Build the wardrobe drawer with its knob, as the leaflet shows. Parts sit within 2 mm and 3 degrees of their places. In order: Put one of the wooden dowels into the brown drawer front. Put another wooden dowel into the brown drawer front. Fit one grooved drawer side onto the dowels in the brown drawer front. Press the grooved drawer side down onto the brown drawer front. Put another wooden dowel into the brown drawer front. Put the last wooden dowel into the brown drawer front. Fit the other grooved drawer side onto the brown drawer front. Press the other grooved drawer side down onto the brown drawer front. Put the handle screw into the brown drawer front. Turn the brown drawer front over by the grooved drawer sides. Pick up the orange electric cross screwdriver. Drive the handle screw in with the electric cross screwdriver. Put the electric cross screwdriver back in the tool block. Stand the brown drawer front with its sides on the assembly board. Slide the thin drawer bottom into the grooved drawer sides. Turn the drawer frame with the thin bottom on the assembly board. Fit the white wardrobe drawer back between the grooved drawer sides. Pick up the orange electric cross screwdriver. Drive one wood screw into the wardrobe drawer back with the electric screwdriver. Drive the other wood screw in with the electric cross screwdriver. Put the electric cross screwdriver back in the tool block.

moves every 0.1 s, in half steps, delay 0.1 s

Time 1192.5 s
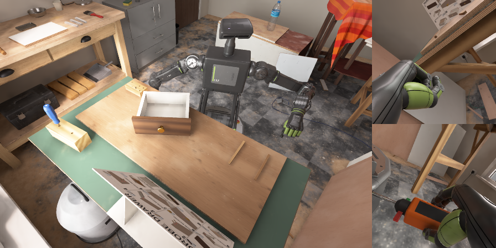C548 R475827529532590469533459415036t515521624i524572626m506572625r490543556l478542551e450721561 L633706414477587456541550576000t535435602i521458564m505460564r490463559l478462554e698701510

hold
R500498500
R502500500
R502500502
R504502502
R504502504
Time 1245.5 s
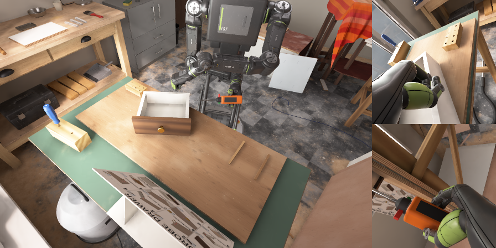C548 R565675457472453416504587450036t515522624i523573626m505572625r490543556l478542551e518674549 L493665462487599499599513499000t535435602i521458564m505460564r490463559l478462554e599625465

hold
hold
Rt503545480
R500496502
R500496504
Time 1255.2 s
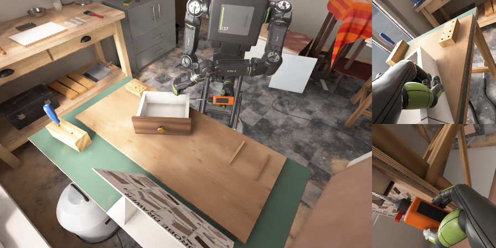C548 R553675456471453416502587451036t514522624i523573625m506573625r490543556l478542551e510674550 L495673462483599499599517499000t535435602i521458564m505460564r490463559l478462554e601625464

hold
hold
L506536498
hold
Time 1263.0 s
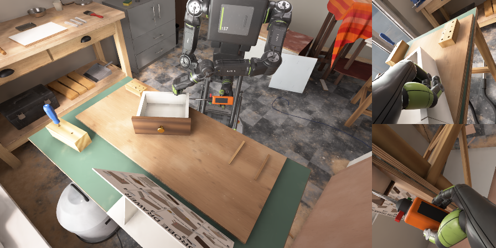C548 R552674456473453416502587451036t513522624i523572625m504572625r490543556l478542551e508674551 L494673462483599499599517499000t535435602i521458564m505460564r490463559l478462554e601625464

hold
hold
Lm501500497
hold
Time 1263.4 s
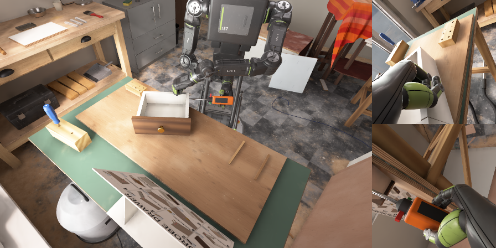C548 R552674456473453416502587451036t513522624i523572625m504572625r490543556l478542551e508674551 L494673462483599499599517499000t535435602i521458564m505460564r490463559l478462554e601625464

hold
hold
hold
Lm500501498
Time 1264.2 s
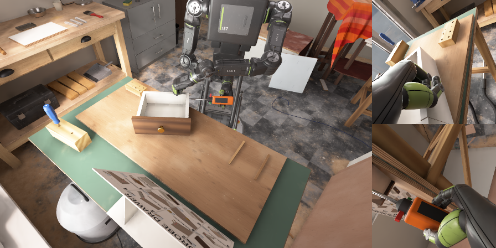C548 R552674456473453416502587451036t513522624i523572625m504572625r490543556l478542551e508674551 L494673462483599499599517498000t535435602i521458564m506459564r490463559l478462554e601625464

hold
hold
hold
hold
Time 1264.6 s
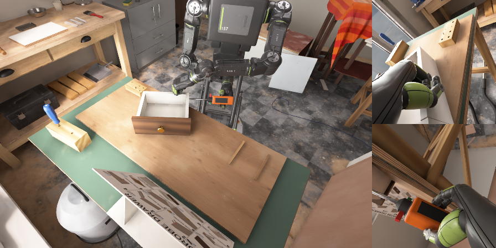C548 R552674456473453416502587451036t513522624i523572625m504572625r490543556l478542551e508674551 L494673462483599499599517498000t535435602i521458564m506459564r490463559l478462554e601625464

R488498498
R486498498500500500500
R486498500500498502500 Lm499501498
R484498500
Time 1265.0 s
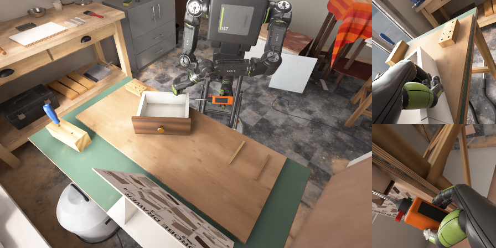C548 R552674456474453416503587451036t513522624i522572625m504572625r490543556l478542551e507674551 L494673462483599499599517498000t535435602i521458564m506459564r490463559l478462554e601625464

hold
hold
Lm500501498
hold
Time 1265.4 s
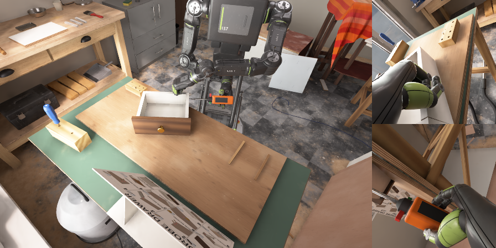C548 R552674456475453415503587451036t513522624i522572625m504572625r490543556l478542551e506674551 L494673462483599499599517499000t535435602i521458564m505460564r490463559l478462554e601625464

Lm501501498
hold
L510536498
hold
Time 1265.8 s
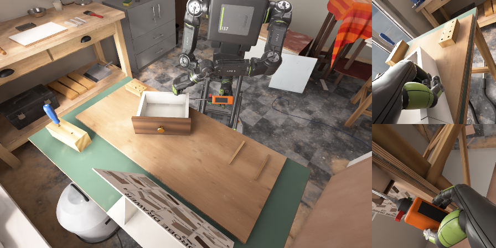C548 R552674456475453415502587451036t513522624i522572625m504572625r490543556l478542551e506674551 L494673462483599499599517499000t535435602i521458564m506460564r490463559l478462554e601625464

R484498498
hold
hold
R484500498
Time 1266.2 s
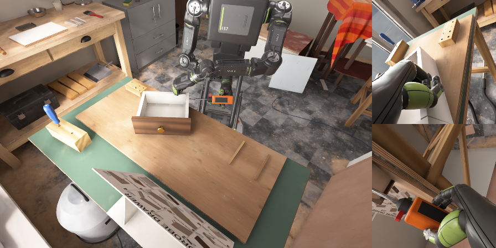C548 R552674456475453415503587451036t513522624i522572625m503572625r490543556l478542551e506674551 L494673462483599499599517499000t535435602i521458564m506460564r490463559l478462554e601625464

hold
hold
hold
Rt509543482m502477491
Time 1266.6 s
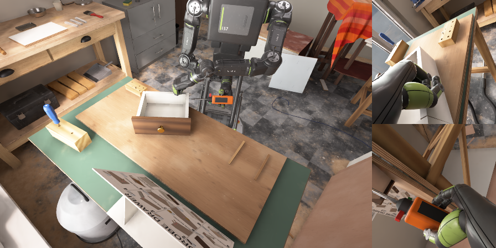C548 R552674456475453415503587451036t513522624i522572625m503572625r490543556l478542551e506674551 L494673462483599499599517499000t535435602i521458564m506460564r490463559l478462554e601625464

hold
hold
Lm499500499
hold
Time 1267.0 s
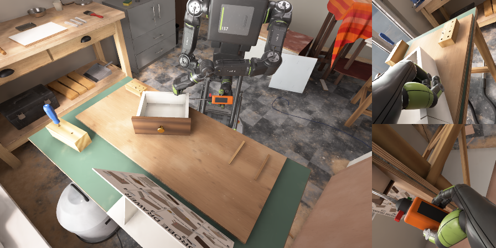C548 R552674456475453415503587451036t513522624i523572625m506572625r490543556l478542551e506674551 L494673462483599499599517498000t535435602i521458564m506460564r490463559l478462554e601625464

R482498498
hold
L510536498
Lm501500499
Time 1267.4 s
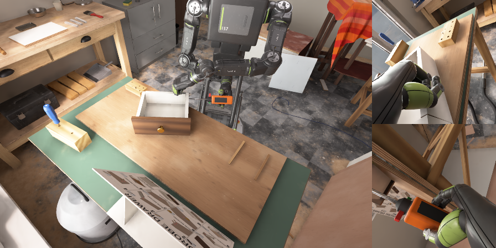C548 R551674456475453415503587451036t514522624i523572625m506572625r490543556l478542551e506674552 L494673462483599499599517498000t535435602i521458564m505460564r490463559l478462554e601625464

hold
Lm501500499
hold
hold
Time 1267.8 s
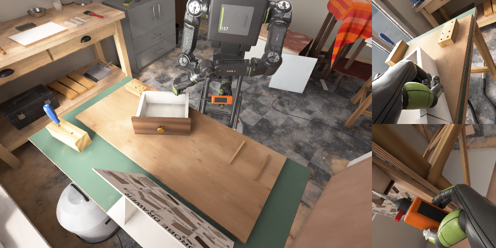C548 R551674456475453415503587451036t514522624i523572625m506572625r490543556l478542551e506674552 L495673463483599499599517498000t535435602i521458564m506459564r490463559l478462554e601625464

hold
hold
hold
R484498498 Lm500501499
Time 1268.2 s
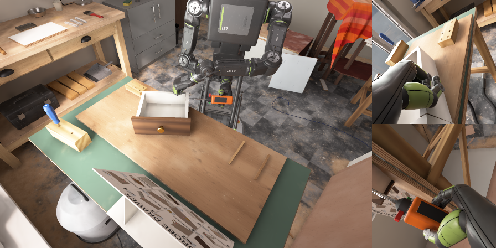C548 R551674456475453415503587451036t514522624i523572625m506572625r490543556l478542551e506674552 L495673463483599499599517498000t535435602i521458564m506459564r490463559l478462554e601625464

hold
hold
Lm500501498
hold
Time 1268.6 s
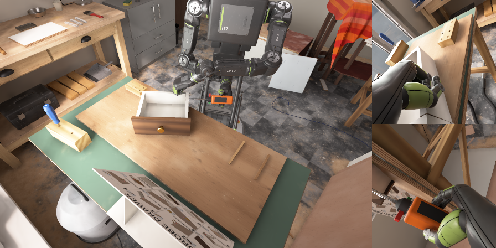C548 R551674456475453415503587451036t514522624i523572625m506572625r490543556l478542551e506674552 L495673463483599499599517498000t535435602i521458564m506460564r490463559l478462554e601625464

hold
hold
L510534496
hold
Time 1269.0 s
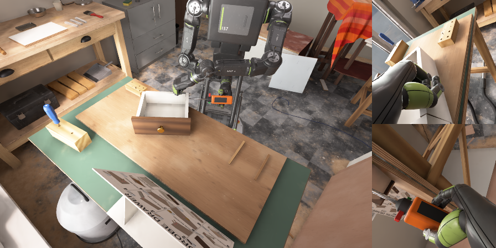C548 R551674456475453415503587451036t514522624i523572625m506572625r490543556l478542551e506674552 L495673463483599499599517498000t535435602i521458564m506460564r490463559l478462554e601625464

hold
L510534494
R484498498
Lm500501497
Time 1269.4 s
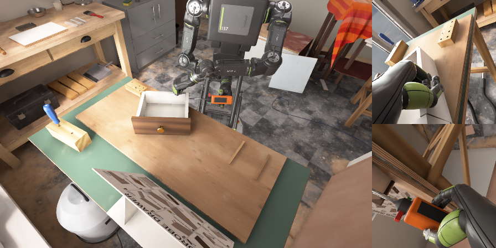C548 R551674456475453415503587451036t514522624i523572625m506572625r490543556l478542551e506674552 L495673463483599499599517498000t535435602i521458564m506460564r490463559l478462554e601625464

hold
Rt510543481i498478494m499477490
hold
hold
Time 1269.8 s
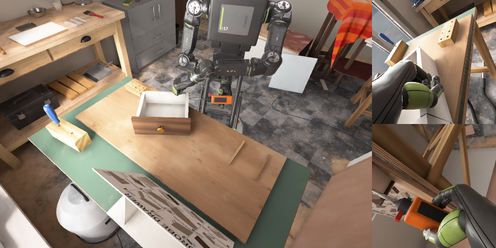C548 R551674456475453415503587451036t514521624i523572625m505572625r490543556l478542551e505674552 L495673463483599499599517498000t535435602i521458564m505460564r490463559l478462554e601625464

hold
hold
R484500498
hold
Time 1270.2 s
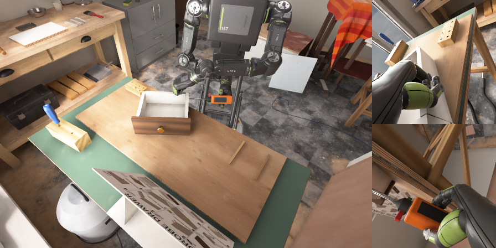C548 R551674457475453415503587451036t513521624i522572625m504572625r490543556l478542551e505674552 L495673463483599499599517498000t535435602i521458564m505460564r490463559l478462554e601625464

hold
hold
hold
Lm500500498
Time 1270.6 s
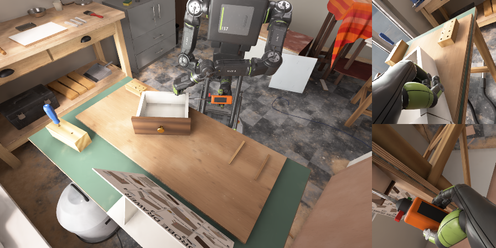C548 R551674457475453415502587451036t514521624i522572625m504572625r490543556l478542551e505674552 L495673462483599499599517498000t535435602i521458564m505460563r490463559l478462554e601625464

Lm500500499
hold
hold
hold
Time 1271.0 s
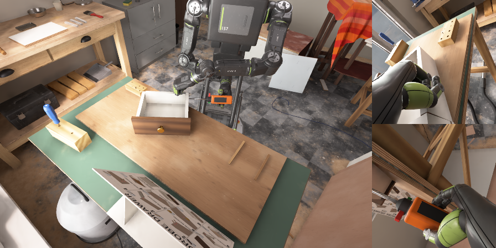C548 R551674457475453415502587451036t514521624i522572625m504572625r490543556l478542551e505674552 L495673462483599499599517498000t535435602i521458564m505460562r490463559l478462554e601625464

Lm500499500
Lm500499501
hold
hold
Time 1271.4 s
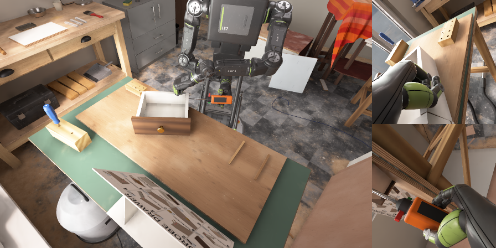C548 R551674457475453415502587451036t514521624i522572625m504572625r490543556l478542551e505674552 L495673462483599499599517499000t535435602i521458564m505460563r490463559l478462554e602625464

Lm500500501
hold
hold
R488498496 Lm500500501
R492498496e494498492
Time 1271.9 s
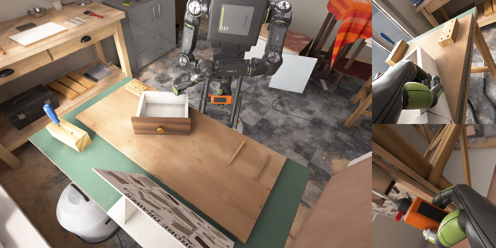C548 R551674457475453415502587451036t514521624i522572625m504572625r490543556l478542551e505674552 L495673462483599499599517499000t535435602i521458564m505460564r490463559l478462554e602625464

R494498496
R494500498 Lm500500501
R496498498
hold
